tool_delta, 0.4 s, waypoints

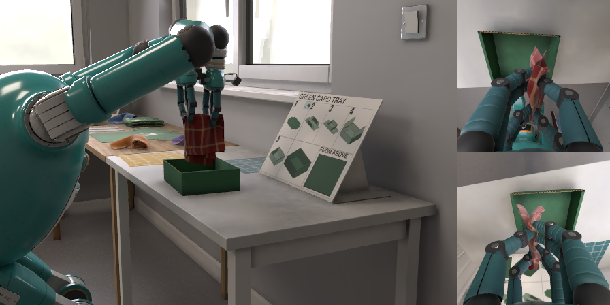R -112 152 1501, 7 100 2, -35 0 94, 0, tips 0 -6 143, 12 6 145, -12 6 145. L -49 167 1525, -6 100 -3, 35 -1 -94, 0, tips 0 7 147, 12 -4 148, -12 -6 147. Base. Camera 365, 0 17 99, 100 1 0

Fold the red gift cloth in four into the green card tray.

R500499500500500500501t500510495i500491496m500491496 L500500500500500500500t500481490i500516492m500514493 B500516500
